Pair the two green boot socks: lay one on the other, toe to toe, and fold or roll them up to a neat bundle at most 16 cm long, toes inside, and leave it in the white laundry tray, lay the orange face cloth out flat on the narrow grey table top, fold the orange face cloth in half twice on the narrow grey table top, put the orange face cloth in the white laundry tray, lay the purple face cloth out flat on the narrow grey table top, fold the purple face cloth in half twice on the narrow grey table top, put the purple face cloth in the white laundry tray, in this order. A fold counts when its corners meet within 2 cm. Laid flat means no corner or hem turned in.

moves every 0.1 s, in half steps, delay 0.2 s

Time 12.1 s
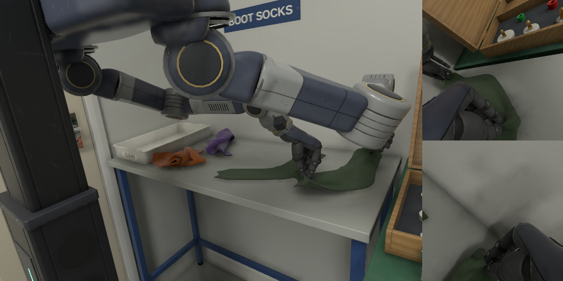C517 R616580458500600500555500584000t514541626i522552626m504553626r487547621l472549610e565530366 L556580425500600500400500498000t514460625i522449626m503449625r488453622l473451610e467532473

R445480526501510498500e500496507 L432482549501510503500e440502549
R444488528503510499500e498502513 L431490551501510503500e435504546
R443498529503508499500 L432498549499510504500e429508540
R441506528501508498500 L432508549499510504500e428508534
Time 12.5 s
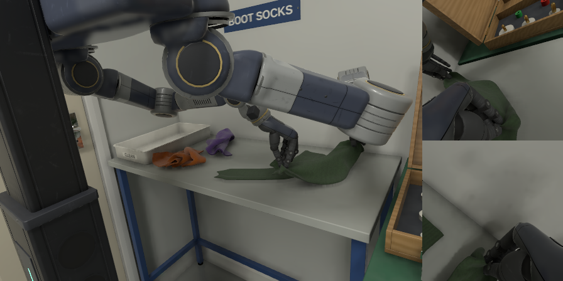C517 R605576463501600501560498580000t514541626i522552626m504553626r487547621l472549610e566528366 L543575435498600501400498504000t514460625i522449626m503449625r488453622l473451610e455532484

R442510527502510497500 L431512551501508503500
R442512527501508498500 L431512551501508503500
R444512528501508498500 L432512549499510504500t503480492
R444514528501510498500 L432514549499510504500e423500516
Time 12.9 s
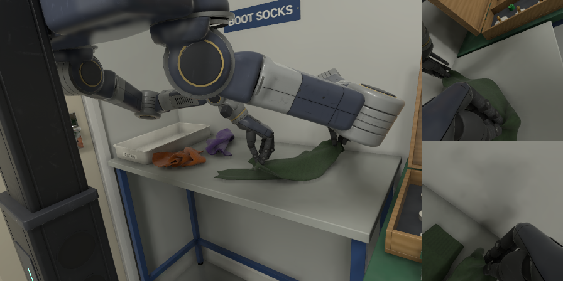C517 R593577470503600503565496576000t514541626i522552626m504553626r487547621l472549610e565530369 L528577446497600501401496511000t514460625i522449626m503449625r488453622l473451610e438534492

R444514528501508498500 L434512550501508503500e422496514
R449514527504508498500 L439514546501508503500
R465524520 L459524530501506503500
R484532513500502500500e490508520 L480534516501504503500
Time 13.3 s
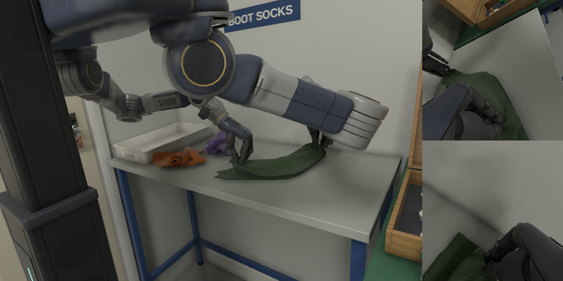C517 R581580476504600504570494571000t514541626i522552626m504553626r487547621l472549610e562534376 L513580458495600501402495518000t514460625i522449626m503449625r488453622l473451610e420535495

R498538506500502500500e493506515 L497538505
R504536505 L504536498
R503520502 L504520498
hold
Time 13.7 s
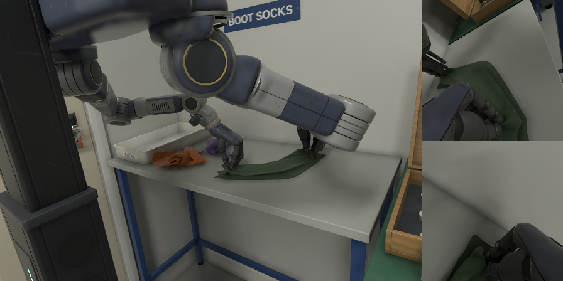C517 R576587480505600505572493569000t514541626i522552626m504553626r487547621l472549610e560536380 L507587462493600502403493522000t514460625i522449626m503449625r488453622l473451610e412538494

L498500499
hold
L498500499
hold
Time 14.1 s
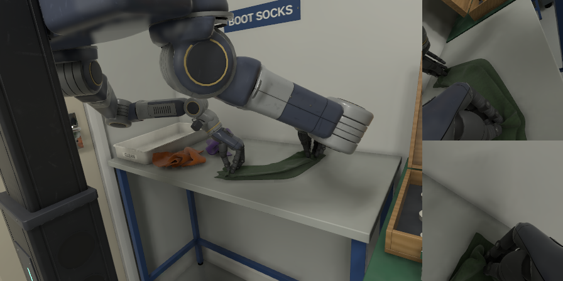C517 R577589480505600505572493569000t514541626i522552626m504553626r487547621l472549610e559537380 L508589462493600502403493522000t514460625i522449626m503449625r488453622l473451610e413539493

L499500497
hold
L501500498
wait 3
R500500500t502518493i498491496m500496497r500503501l500503500 L496500499t502484494i498509497m501502499r499497500l499497500
R503500502t501500498i499505500m500508499r499515502l498513502 L493500500t501503499i499492501m501488501r499485502l497489502
R505500503t501480500i499519501m500518500r499526502l498526501 L493500500t501523500i500476501m500474501r498469501l498470501
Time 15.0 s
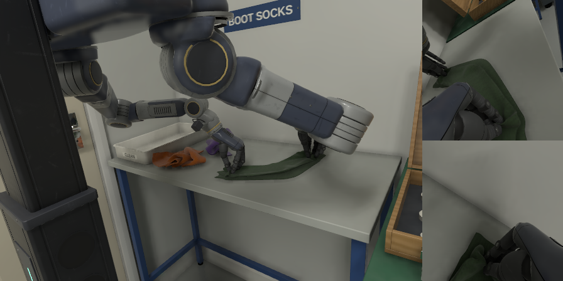C517 R577589480505600505572493569000t514541626i522552626m504553626r487547621l472549610e559537380 L508589462493600502403493521000t514460625i522449626m503449625r488453622l473451610e413539493

R505500503t501473499i499528500m500521500r499527500l500525500 L493500500t501531500i500472500m500472500r500472500l500469500
R504498505t501473499i499521499r501516499 L491500499i498477498m500479499r502483498l502478498
R502498504t500480497m500510499r501509498l502508498 L491500499i498479496m501484498r502489498l502489498
R503500502t500487498i500502499l502505499 L493500500i498484496m501489498
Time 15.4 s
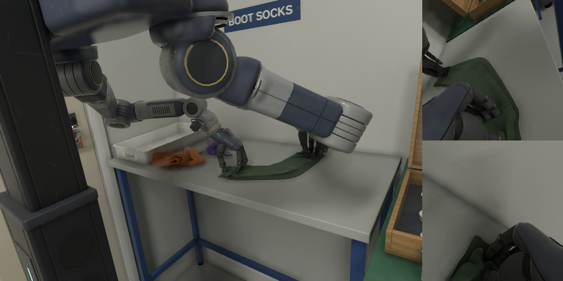C517 R578589481505600505572493569028t515526625i521570627m504569626r486571623l470573611e559537381 L507589463493600502403493521035t515478625i522430627m504426626r486426623l470424611e412539493

R503500502l501503499 L493500500i499489497m500493499
R503498502t500497500 L493500500i501500501m500497500
R502496504t500500501 L492500502i501506503m500500501
R504498505t500503501 L492500502i501508503m500502501
